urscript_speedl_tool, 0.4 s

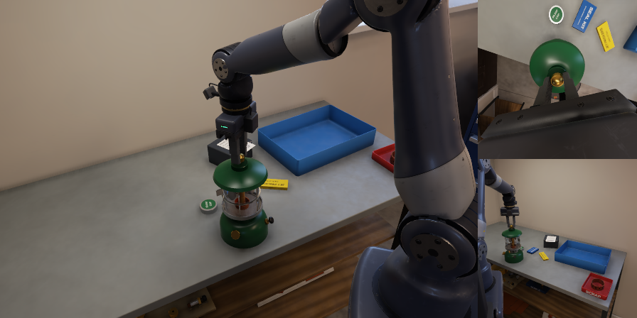R -25 453 671, -1 100 1, 45 0 89, 25. Base. Camera 710, -3 57 82, 100 6 0

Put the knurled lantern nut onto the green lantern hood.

speedl(in_tool([0.001, 0.000, -0.001, 0.00, 0.00, -0.06]), a=5)
rq_move(163)
set_base([0.000, 0.000, 0.000])
